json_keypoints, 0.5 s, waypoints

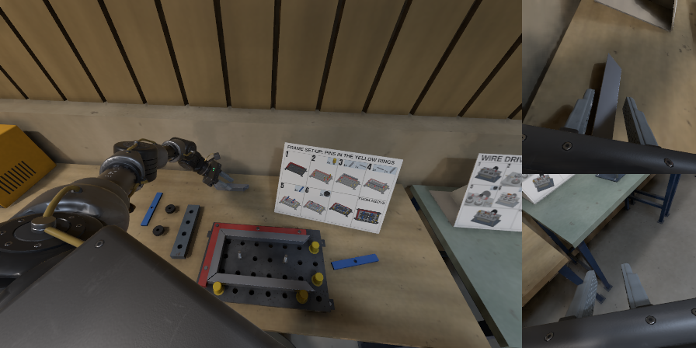R 233 -605 186, 75 -23 -61, -29 -96 0, 34. L 578 469 37, 32 -65 -69, -90 -44 0, 40. Base. Camera 121 40 727, 61 35 -72, 50 -87 0
{"right": {"points": [142.2, -576.5, 259.8, 240.5, -579.1, 186.0, 224.7, -630.3, 186.2]}, "left": {"points": [539.7, 547.4, 119.7, 551.4, 455.7, 37.6, 605.0, 482.2, 37.3]}, "base": [0.0, 0.0, 0.000]}

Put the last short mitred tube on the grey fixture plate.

{"right": {"points": [141.9, -576.5, 259.9, 240.2, -579.1, 186.1, 224.4, -630.3, 186.3]}, "left": {"points": [539.5, 547.6, 102.9, 551.5, 456.0, 20.6, 605.0, 482.6, 20.5]}, "base": [-0.2, 0.0, 0.001]}
